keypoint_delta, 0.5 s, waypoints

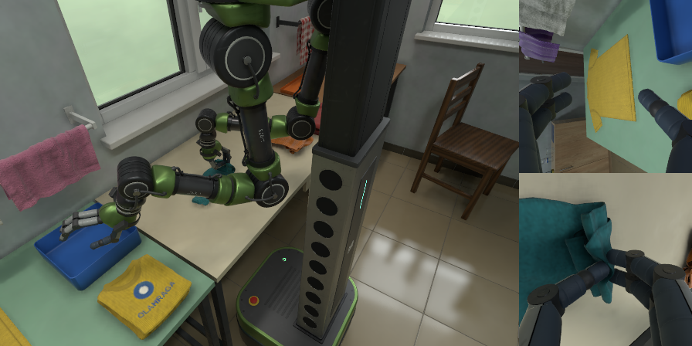R -170 781 1065, 34 84 43, 53 -55 65, 0, tips 0 -5 141, 12 10 145, -12 9 145. L -455 592 501, -86 44 -24, 37 88 29, 70, tips 0 44 146, 12 -44 147, -12 -43 147. Base. Camera 979, -2 62 78, 100 3 0

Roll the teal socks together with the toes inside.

R477529470528469536524461531t500516490i500483492m500483492 L500500500498496499502504502t500500500i500500500m500500500
